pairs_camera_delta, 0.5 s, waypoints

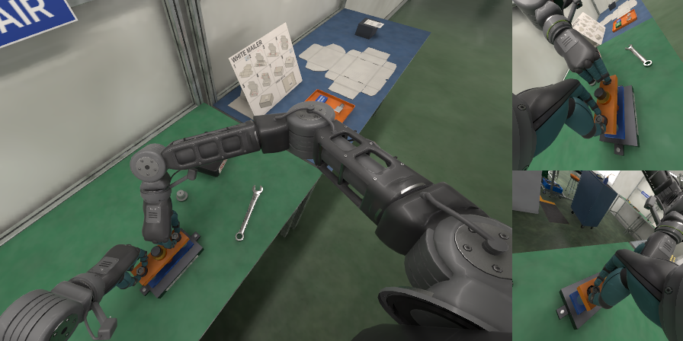R -219 177 581, 1 56 83, -6 83 -55, 9, tips 16 29 124, 16 62 125, 7 45 63, -10 43 56. L -286 246 536, -1 55 83, -15 82 -55, 11, tips 14 -29 124, 16 -63 126, 7 -45 63, -10 -43 56. Base. Camera 701, 0 -55 -83

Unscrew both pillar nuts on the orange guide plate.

R: position x=-1 y=+0 z=+0 rotation rx=+0.3 ry=+23.2 rz=+35.1 grip=-2 thumb thumb_x=+0 thumb_y=+2 thumb_z=+0 index index_x=+0 index_y=+0 index_z=+0 middle middle_x=+0 middle_y=-1 middle_z=+0 ring ring_x=+0 ring_y=+0 ring_z=+0 | L: position x=+0 y=-1 z=+0 rotation rx=-0.2 ry=+24.5 rz=+36.2 grip=-1 thumb thumb_x=+1 thumb_y=+0 thumb_z=+0 index index_x=-1 index_y=-1 index_z=+0 middle middle_x=+0 middle_y=+2 middle_z=+10 ring ring_x=+0 ring_y=+3 ring_z=+8 | base forward=+0 left=+0 turn_left=+0.0
